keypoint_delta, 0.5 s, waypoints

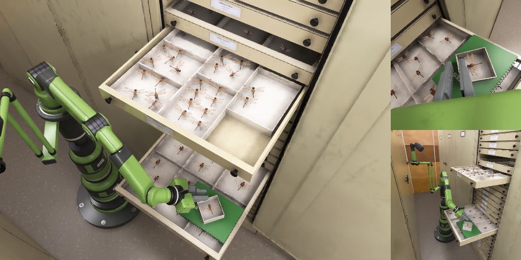R 32 1081 447, 77 59 24, 31 0 -95, 14. Camera 1202, -1 83 56, 100 1 0

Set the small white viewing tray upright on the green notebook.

R488473494491500534512500453
